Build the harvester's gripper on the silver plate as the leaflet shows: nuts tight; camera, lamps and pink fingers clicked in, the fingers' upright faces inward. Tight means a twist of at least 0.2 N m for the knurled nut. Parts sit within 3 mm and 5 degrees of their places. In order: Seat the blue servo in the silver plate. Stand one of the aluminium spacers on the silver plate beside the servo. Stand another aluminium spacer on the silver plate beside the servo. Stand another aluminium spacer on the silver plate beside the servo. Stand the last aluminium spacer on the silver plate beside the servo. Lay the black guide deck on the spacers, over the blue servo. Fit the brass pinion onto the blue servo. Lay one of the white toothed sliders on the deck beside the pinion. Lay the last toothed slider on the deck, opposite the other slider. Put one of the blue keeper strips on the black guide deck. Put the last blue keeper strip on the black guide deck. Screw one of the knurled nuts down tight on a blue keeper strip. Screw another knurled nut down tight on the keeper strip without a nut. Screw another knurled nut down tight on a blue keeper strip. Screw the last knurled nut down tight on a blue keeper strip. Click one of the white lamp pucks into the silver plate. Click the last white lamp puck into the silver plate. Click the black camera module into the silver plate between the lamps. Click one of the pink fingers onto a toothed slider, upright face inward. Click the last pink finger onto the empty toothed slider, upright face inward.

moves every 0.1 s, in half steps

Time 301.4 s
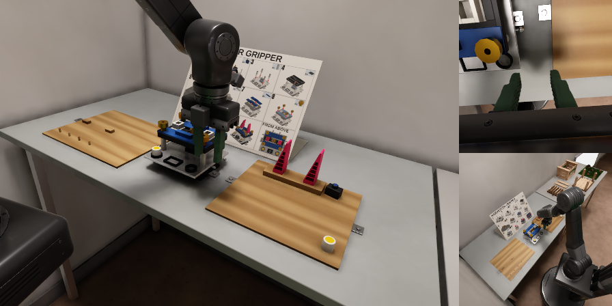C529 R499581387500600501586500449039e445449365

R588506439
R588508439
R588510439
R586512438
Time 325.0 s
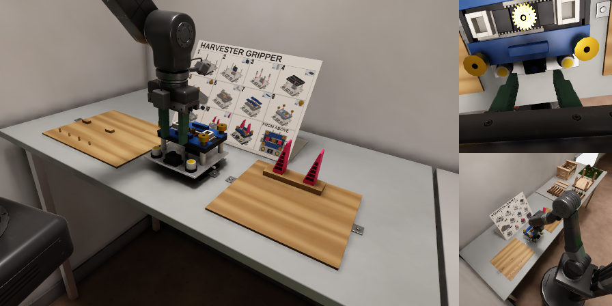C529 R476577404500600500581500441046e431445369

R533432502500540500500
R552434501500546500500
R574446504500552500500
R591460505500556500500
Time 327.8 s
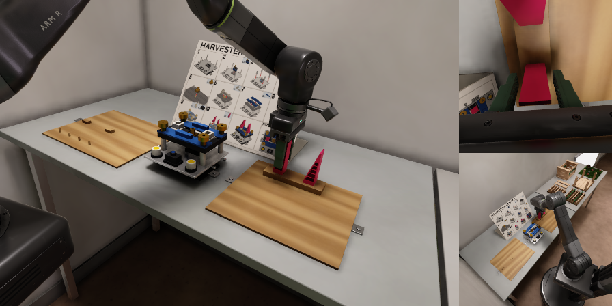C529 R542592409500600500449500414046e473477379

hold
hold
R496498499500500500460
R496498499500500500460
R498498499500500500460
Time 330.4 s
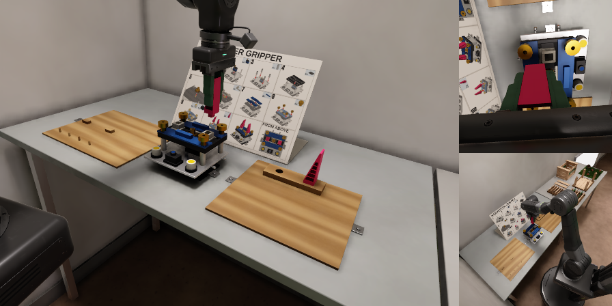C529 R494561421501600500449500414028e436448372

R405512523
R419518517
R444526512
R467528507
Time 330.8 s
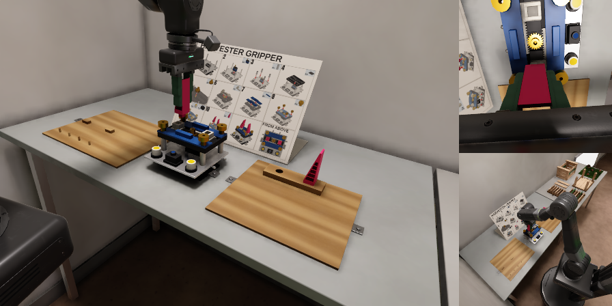C529 R477565426500600500449500414028e428447373

R485520502
hold
hold
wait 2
R501500498
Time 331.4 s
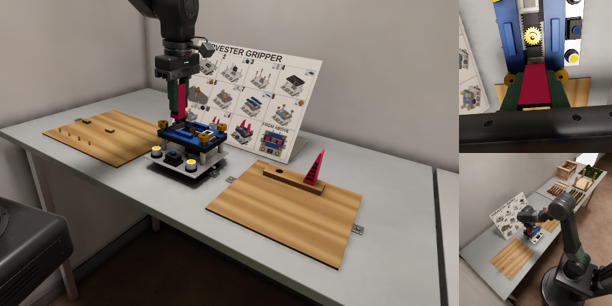C529 R475567426500600500449500414028e428447375

R501504498
R501508498
R499510498
R498510499
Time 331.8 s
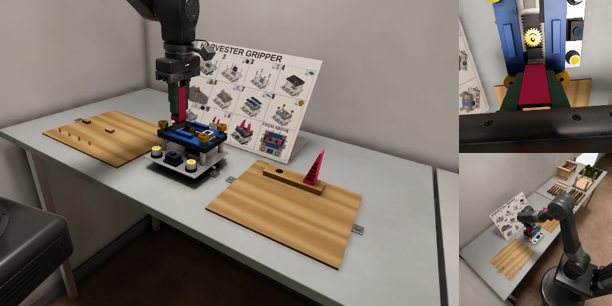C529 R475569426500600500449500414028e429448375

R498510499
R499510498
R499510498
R499510498
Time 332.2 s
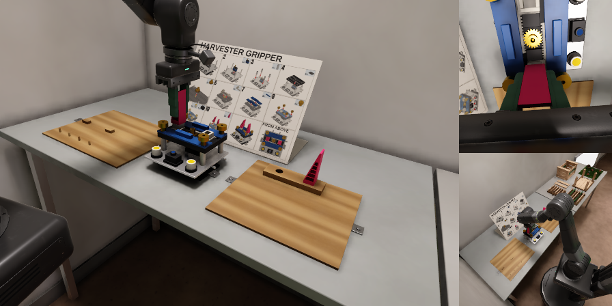C529 R475571426500600500449500414028e429449377

R499514498
R499516498
hold
hold
R499508498
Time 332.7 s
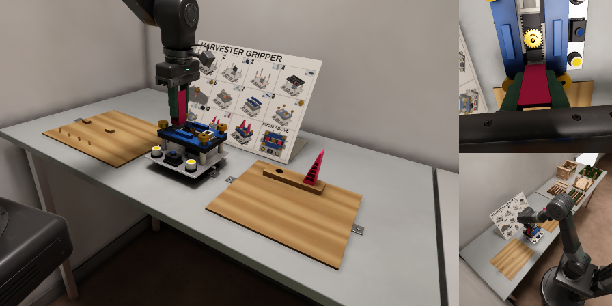C529 R475571426500600501449501414028e430449377

R499504498
R498498499
R498496499
R499494498
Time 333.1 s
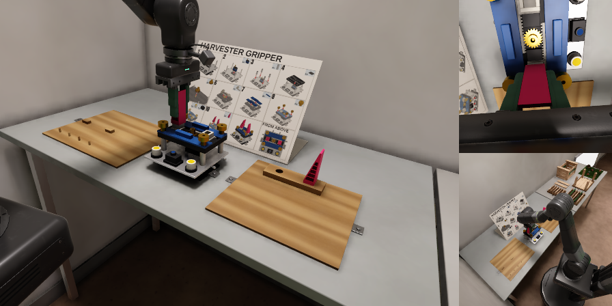C529 R475571426500600500449500414028e429449377

hold
R499496498
hold
R499496498500498500511
hold
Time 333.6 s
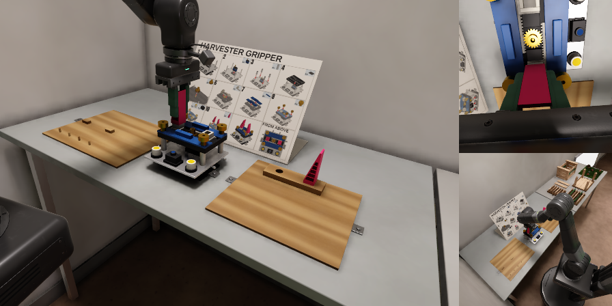C529 R475571426500600501449501414028e429449376

hold
hold
hold
hold
hold
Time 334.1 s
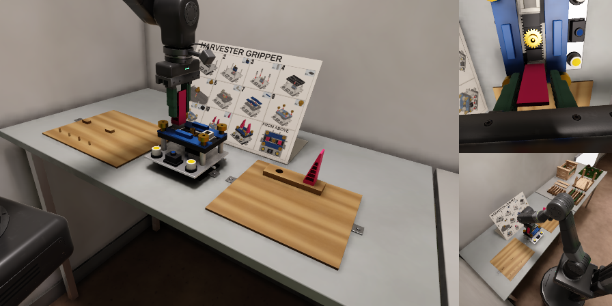C529 R475571426500600501450501414039e429448376

R498480499
R498460499
R499438498
R501426496500500500508
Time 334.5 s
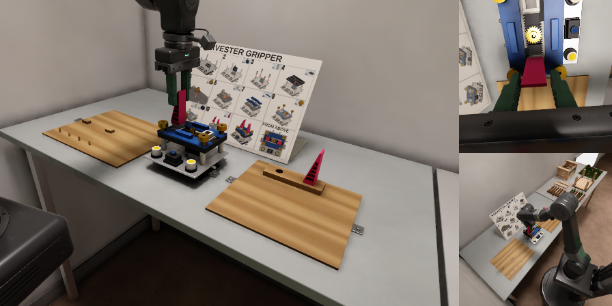C529 R475561426500600501450501414039e427446372

R510436495
R526456491
R556480481
R582498471
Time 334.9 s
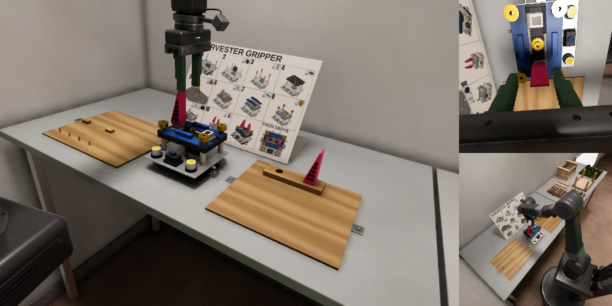C529 R484553423500600501450501414047e428444368

R596512466
R596518466
R596522466
R594526466
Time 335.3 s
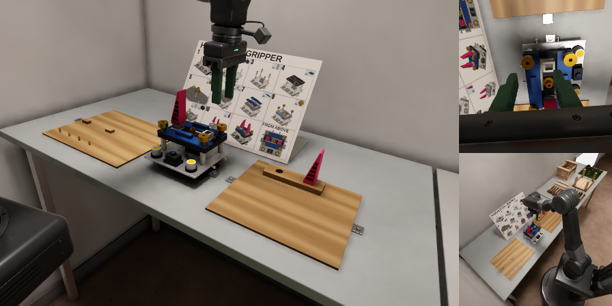C529 R505558416499600501450500414047e440449370

R594528466
R593528468
R593528468
R591530467
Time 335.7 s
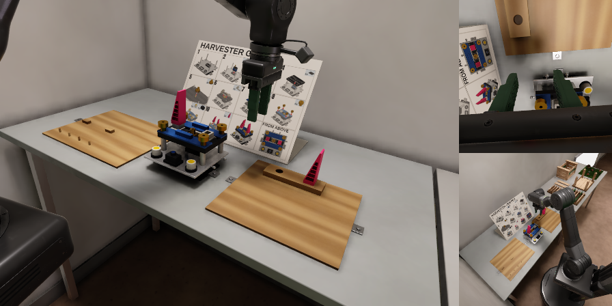C529 R526564410500600501450500414047e454457372

R591532467
R590534467
R589536469501502498500
R585536469
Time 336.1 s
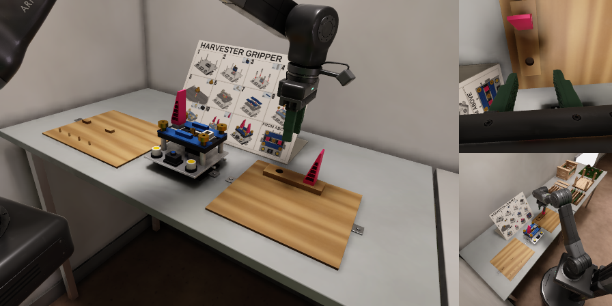C529 R546572403500600501449500414047e468467372

R575534473
R563532477
R545530484
R528526490
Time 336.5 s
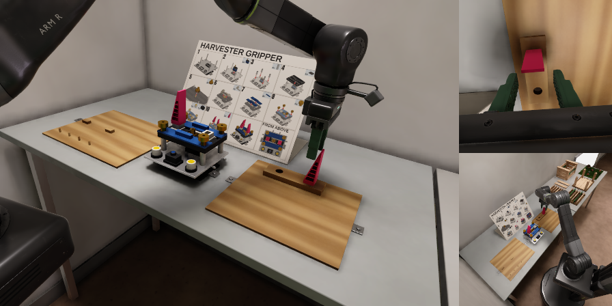C529 R558579399500600501449500414047e479478372

R512514495
R503502497
hold
hold
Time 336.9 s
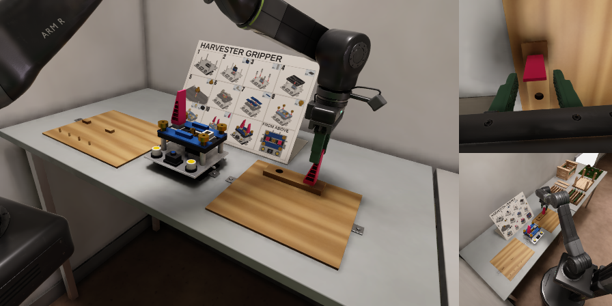C529 R559581398500600501449501414047e480480372

R496518499498500499500
R496538499
R498542499
R498532499
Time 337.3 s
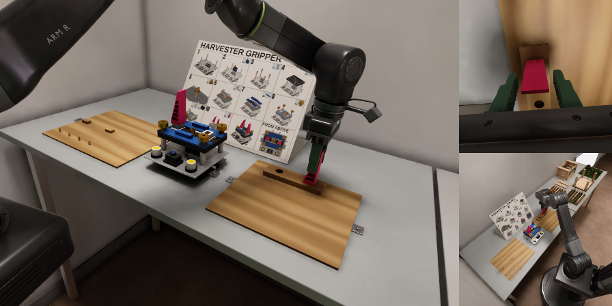C529 R559588398500600500449500414047e482483373

R496524499
R498520499
R498512499
R499506498
